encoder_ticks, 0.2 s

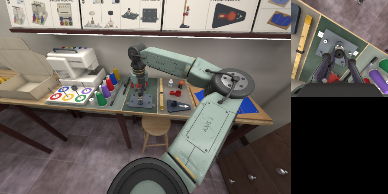R joints 47 110 -82 104 -68 92 32, 695 65 107, 0 0 -100, -44 90 0, 25. Torso joints 559. Camera 238 4 513, 72 4 -69, 6 -100 0
2587,3302,1111,3232,1269,3096,2413,25,559

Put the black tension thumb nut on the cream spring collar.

2588,3308,1106,3233,1273,3089,2724,0,558
